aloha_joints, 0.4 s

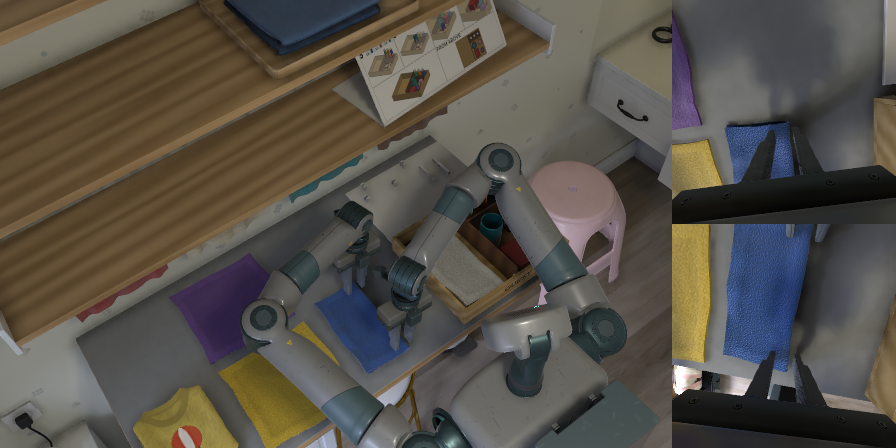R joints 112 13 -95 125 -74 73 -70, 390 46 26, 0 9 -100, 0 -100 -9, 32. L joints 101 18 -91 94 -81 97 -103, 594 43 26, 0 9 -100, 0 -100 -9, 32. Torso joints 548. Base. Camera -320 573 1588, 55 -30 -78, -57 -82 -8
[1.765, 0.312, -1.582, 1.645, -1.406, 1.691, -1.805, 0.25, 1.953, 0.220, -1.655, 2.175, -1.290, 1.280, -1.224, 0.25, 0.548, 0.000, 0.000, 0.000]

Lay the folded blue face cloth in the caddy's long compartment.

[1.758, 0.311, -1.585, 1.647, -1.412, 1.685, -1.804, 0.25, 1.945, 0.216, -1.661, 2.178, -1.302, 1.275, -1.218, 0.25, 0.548, 0.000, 0.000, 0.000]
